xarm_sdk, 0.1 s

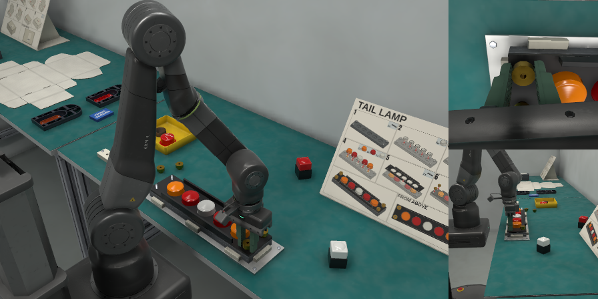R 307 -185 55, 0 0 -100, -9 100 0, 25. Base. Camera -335 -735 902, 60 58 -55, 69 -73 -2
arm.set_servo_cartesian([307.4, -185.4, 54.5, -179.9, 0.1, -174.6])
arm.set_gripper_position(191)
base.move(0.0, 0.0, 0.0)

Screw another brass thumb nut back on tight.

arm.set_servo_cartesian([307.8, -185.9, 54.2, -179.9, 0.1, -191.1])
arm.set_gripper_position(307)
base.move(0.0, 0.1, 0.0)
